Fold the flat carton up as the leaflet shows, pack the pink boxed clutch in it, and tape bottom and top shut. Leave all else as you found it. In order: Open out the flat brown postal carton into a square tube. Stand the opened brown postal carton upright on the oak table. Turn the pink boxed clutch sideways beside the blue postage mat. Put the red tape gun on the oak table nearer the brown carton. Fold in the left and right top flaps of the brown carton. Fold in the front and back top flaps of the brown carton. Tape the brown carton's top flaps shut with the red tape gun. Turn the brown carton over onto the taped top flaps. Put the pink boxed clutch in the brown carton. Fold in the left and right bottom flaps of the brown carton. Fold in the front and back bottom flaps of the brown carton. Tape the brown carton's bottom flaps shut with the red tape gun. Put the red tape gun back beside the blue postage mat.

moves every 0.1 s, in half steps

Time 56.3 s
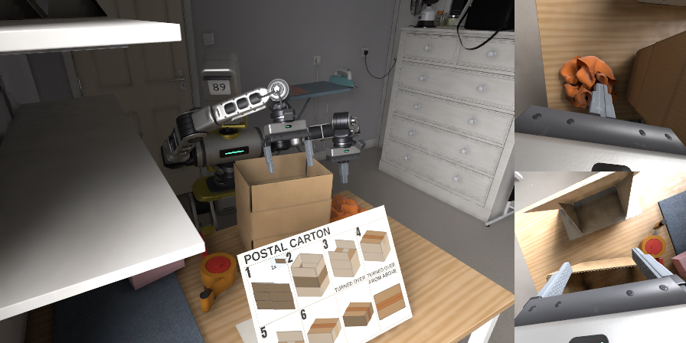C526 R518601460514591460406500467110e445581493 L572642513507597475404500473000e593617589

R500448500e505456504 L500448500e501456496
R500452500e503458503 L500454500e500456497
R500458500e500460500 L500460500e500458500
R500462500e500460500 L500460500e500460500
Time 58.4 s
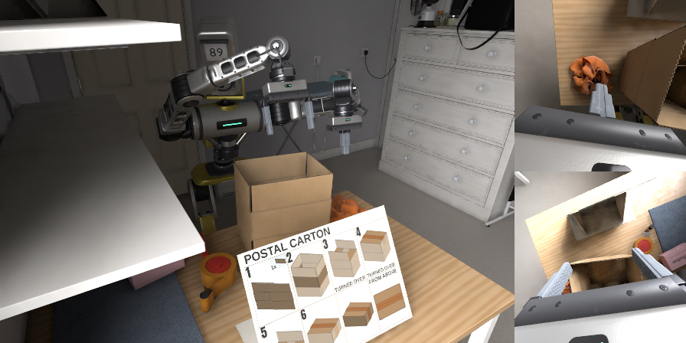C526 R517576465514591460406500467110e444554497 L571616518507597475404500472000e591590594

B456500506
B448499507
B442499508
B437500509
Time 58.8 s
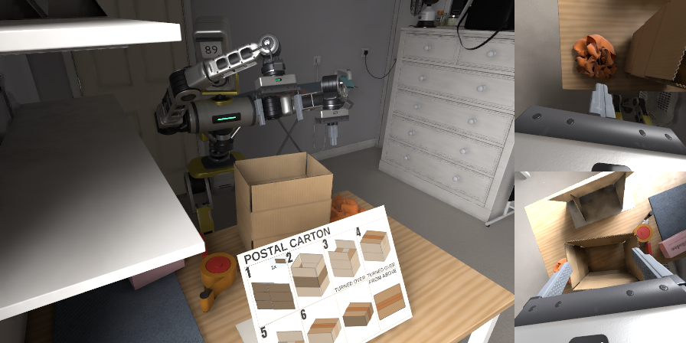C526 R512576486515591460406500465110e438554517 L564616541508597475405500470000e583590617

B434500509
B433499509
B434499510
L500500500 B437499509
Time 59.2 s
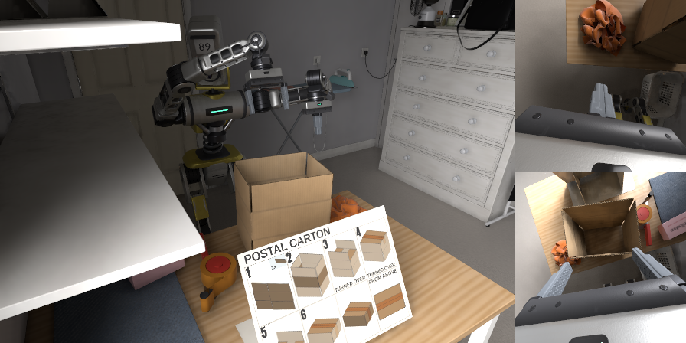C526 R504576515516591461407500462110e429554544 L555616571509597475405500468000e572590648

B441500508
R501500498 B447500508
B455500507
B464500505
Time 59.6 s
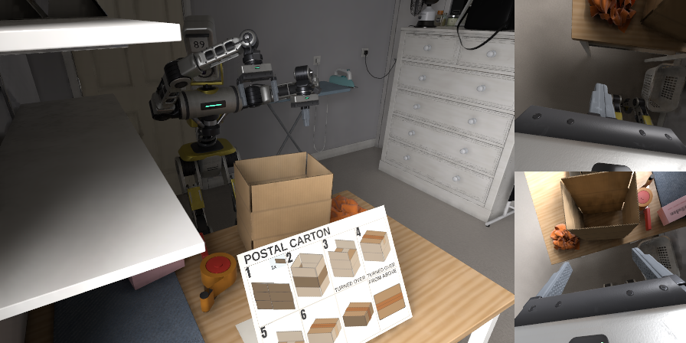C526 R498575538517590461408500460110e422554565 L547616596509596475406500465000e562590673

B473500503
B484500502
B495500502
B503500505
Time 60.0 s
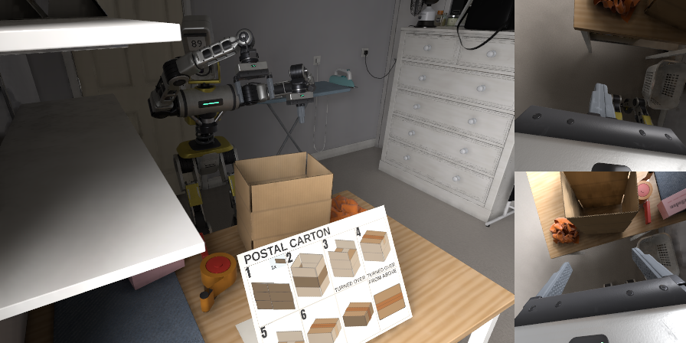C526 R496575546518590461409500459110e420554572 L544616604509596475406500465000e559590681

B507500511
B509500519
B512500526
B516500533
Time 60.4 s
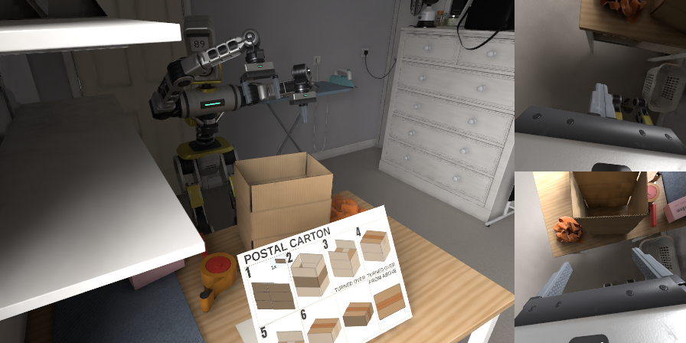C526 R503575546519591462411500454110e426554568 L549616606511597476408500460000e559590684

B520501540
R503500500 L502500501 B523501546
B526501552
R502500501 B529501558
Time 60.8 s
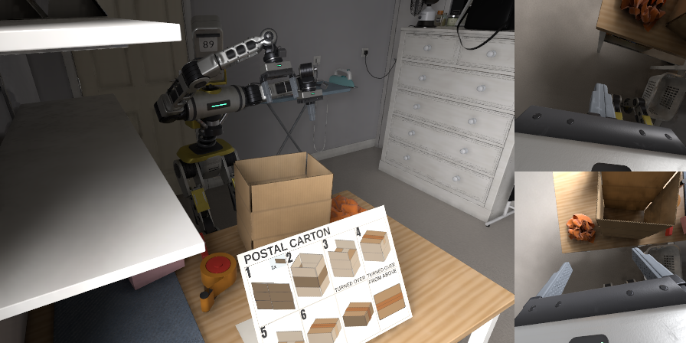C526 R522575548524591465418500443110e442554560 L559616614514597478415500448000e558590693

B531502563
R502502501500498500500 B534503567
B536503571
B538502575
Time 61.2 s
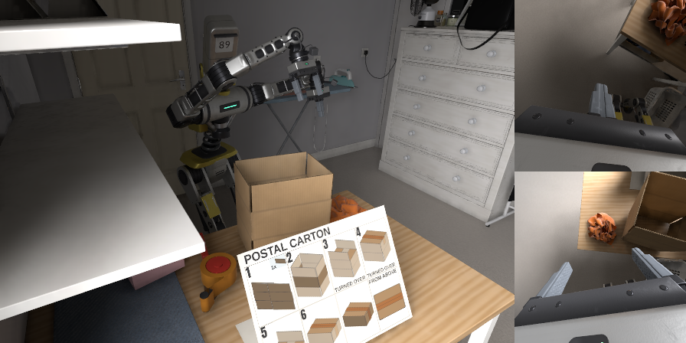C526 R549576556531591471432500427110e468554552 L572616628518596481427500432000e556590705

B539502578
B540503581
R502500501 L500502503 B541504583
B542504584
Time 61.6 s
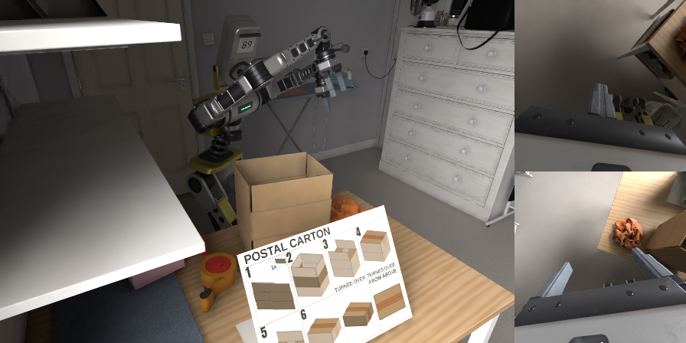C526 R578576573537591479451500413110e501554549 L583616648522597486445500416000e549590719

B543503585
B542503585
B542503584
B541503582
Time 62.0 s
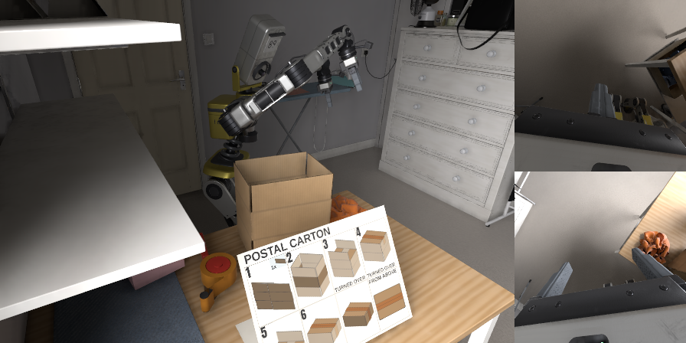C526 R604576597541591489475500403110e535554555 L589616671525597492468500405000e538590731

B540503580
B539503578
B538503575
B536502571
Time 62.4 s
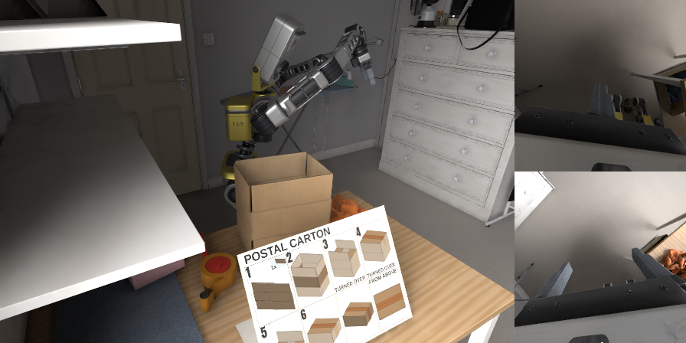C526 R621576625542591499498500400110e565554568 L590616694526597498492500400000e526590740

B533502567
R498498499 B531502563
L500500500 B529502557
L501500498 B526501551
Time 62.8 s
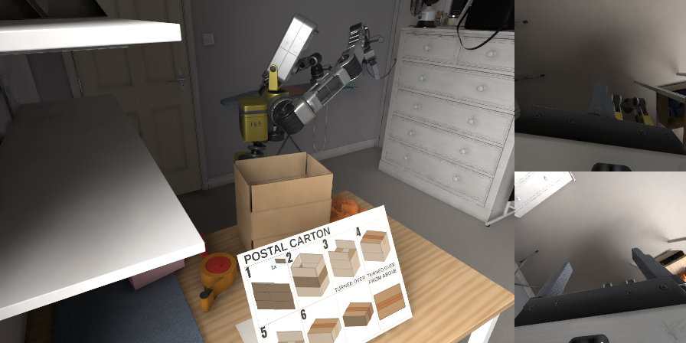C526 R630575650542591507517500402110e586554583 L587616712526597503511500401000e515590745

R501500498 B522501545
B519500539
B516500533
B513500526
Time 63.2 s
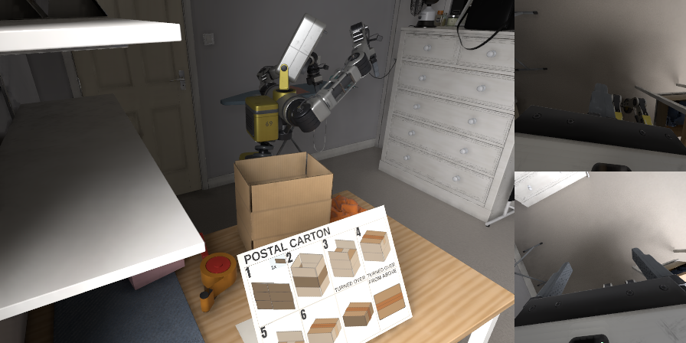C526 R634575666540591512529500404110e597554594 L583616722525597506523500403000e508590746

R500500497 L501500498 B510500518
R500500497500502500500 B506500511
hold
B500500497
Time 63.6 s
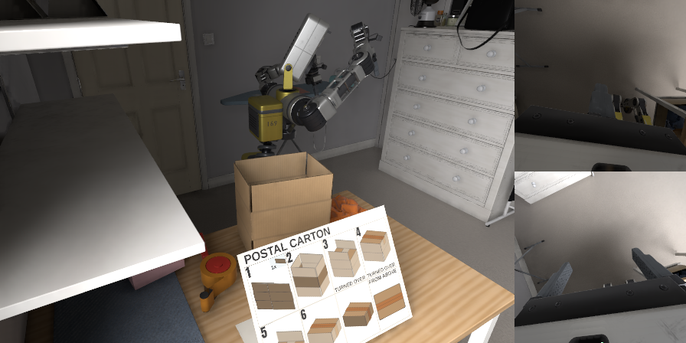C526 R635576671540591514532500405110e601554598 L582616725525597507527500404000e506590747

B500500490
B500500483
B500500477
L501500498 B500500472
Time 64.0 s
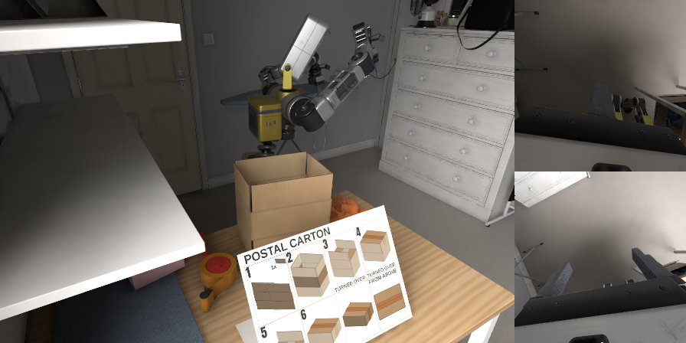C526 R637576666541591512528500404110e600554594 L586616722525597506522500402000e512590747

B500500466
R501500498 L503500500 B500500459
B500500453
B500500449
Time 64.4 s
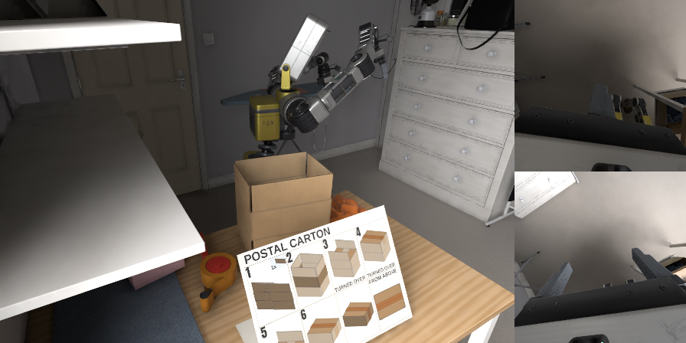C526 R642575651542591507516500401110e597554585 L599616713526597503510500401000e528590747

B500500444
B500500439
R500500497 B500500434
B500500430
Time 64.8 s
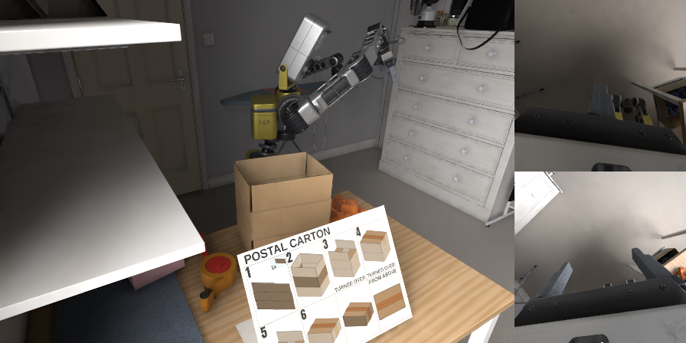C526 R646576628542591499498500400110e590554571 L615616697526597498492500400000e551590743

B500500427
L501500498 B500500424
B500500421
B500500419
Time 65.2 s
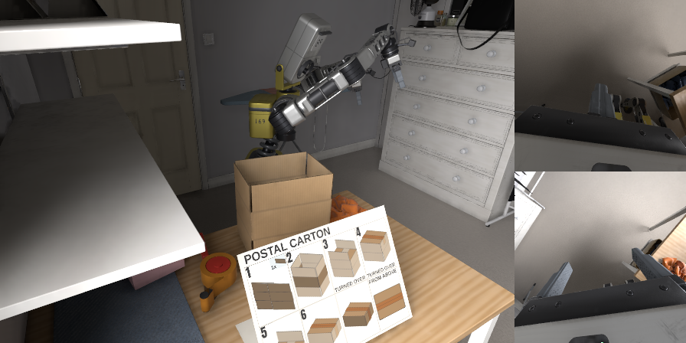C526 R646576599541591490475500403110e578554556 L631616673525597492470500405000e580590733

B500500417
B500500415
B500500415
B500500415
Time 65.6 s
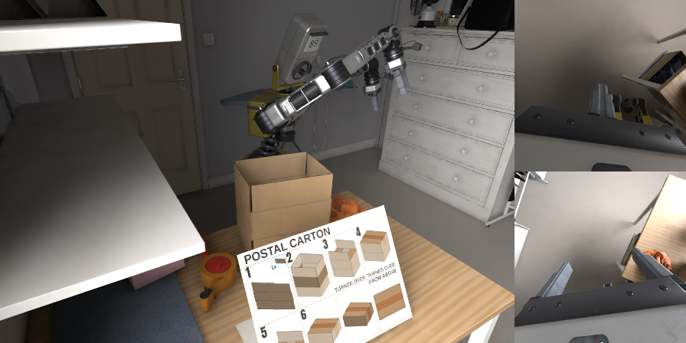C526 R637576568537591480452500412110e561554543 L642616643522597486447500415000e607590714

B500500415
B500500415
B500500416
B500500418
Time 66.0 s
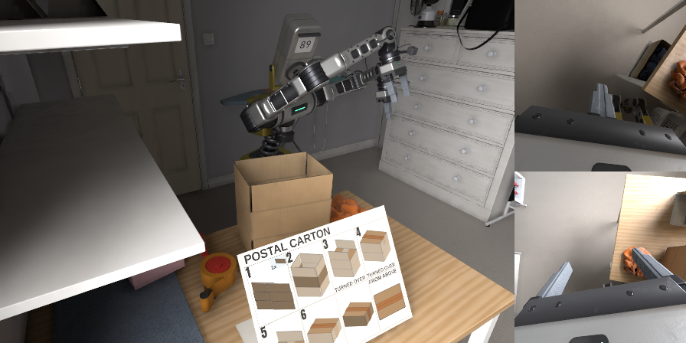C526 R621576539531591471431500428110e541554535 L645616611518597481427500432000e629590688

B500500421
B500500424
B500500426
B500500429
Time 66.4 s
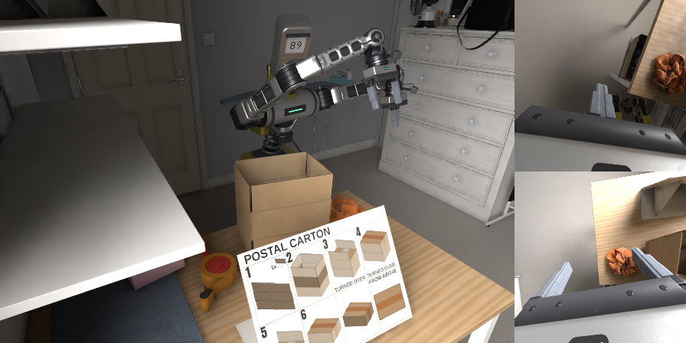C526 R600576518523591465416500446110e521554532 L640616582513597477413500451000e643590661

B500500433
B500500438
B500500443
B500500447
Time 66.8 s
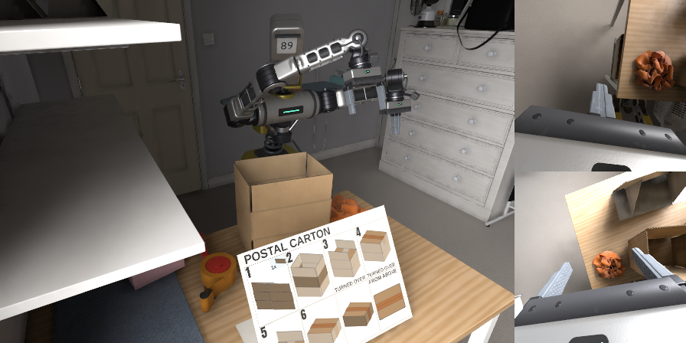C526 R580576504516591461407500462110e505554533 L631616560508597475405500468000e649590637

L500500503 B500500452
B500500458
R502500501 B500500464
B500500470
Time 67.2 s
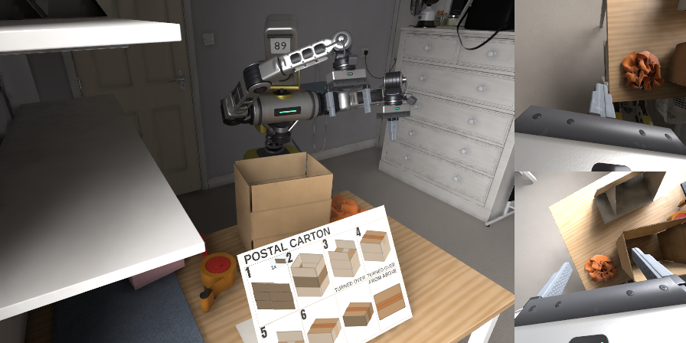C526 R565575497511591459403500475110e495554536 L623616546505597475402500481000e650590620

B500500477
B500500483
R503500500 L502500501 B500500489
hold
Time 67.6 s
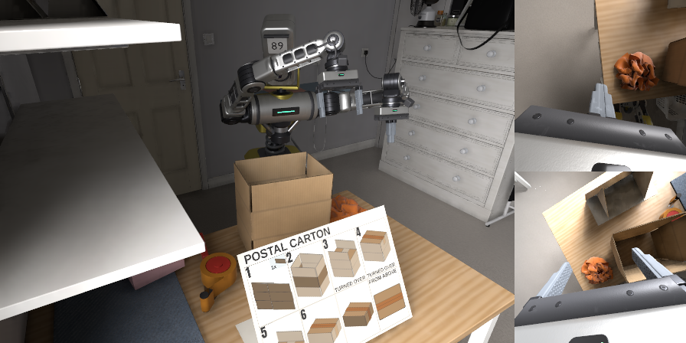C526 R559575495508591459402500480110e491554538 L619616540504597474401500486000e650590613

R502500501
hold
hold
hold
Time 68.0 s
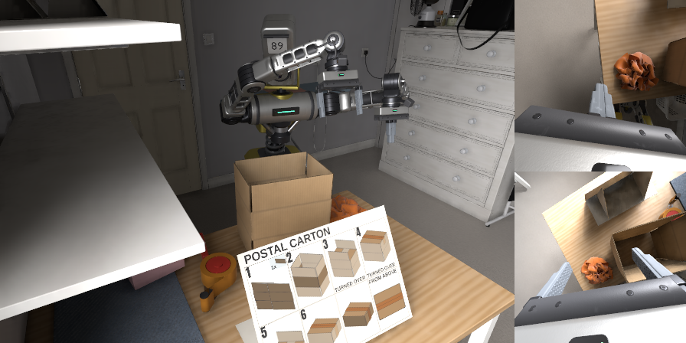C526 R559575495508591459402500480110e491554538 L619616541504597474401500486000e650590613

R465520492507500501500 L462502476495496512500
R428540484513498503500 L422504453491492524500
R408548475517498504500 L406504441490490528500
R412546481517498504500 L407504443488492529500
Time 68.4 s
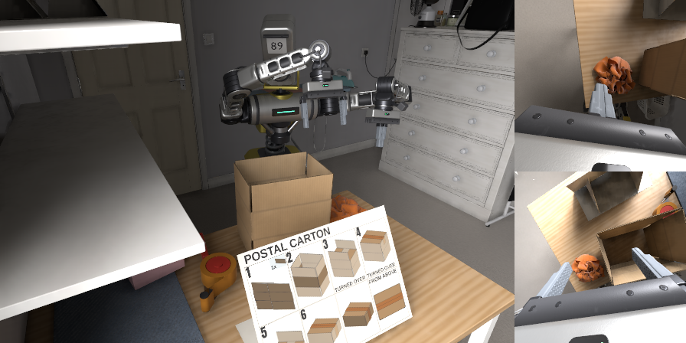C526 R544583491507594467402500479110e479557532 L604617531490594468403483481000e650588605

R416546485517498504500e424524478 L410504445490492531500
R415546480517498504500 L409504444493494530500
R413546479517498504500 L409504444495496527500e481490439
R415546480516498503500 L410504445498498524500e477488437
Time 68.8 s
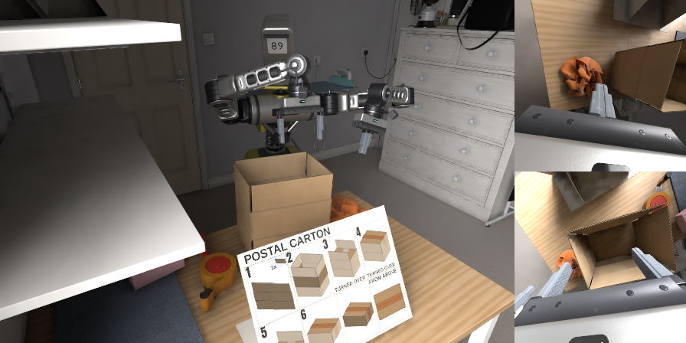C526 R526593487504598479403500478110e463563527 L584618519472589463410463479000e647587593

R415546480516498503500 L412504447502498520500e471486431
R415546480517498504500 L412506447503500515500e462490424
R415546480517498504500 L413504445505502509500
R416544482517498504500 L416504448509504505500
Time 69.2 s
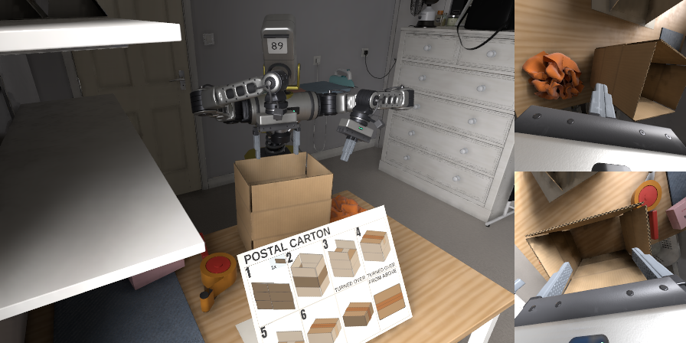C526 R507603483502600491403500476110e450570526 L565619507464587467413455477000e639584576

R420540483515498504500 L421506454508504499500
R431536486513500503500 L433506462507504498500
R454524490509500502500 L455504473504504498500
R474512494 L476502485503502500500
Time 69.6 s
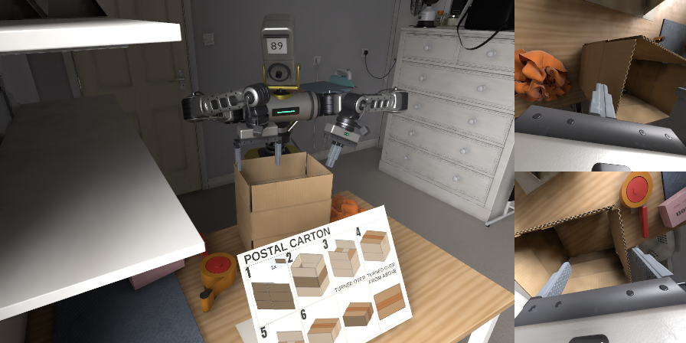C526 R495610480501600500403500475110e443576526 L553620499464589472412457478000e627583562

R491504498502500501500 L492500494
L498500499500500500500
R500500500 L500500500
R500500500
R500504500 L497500500
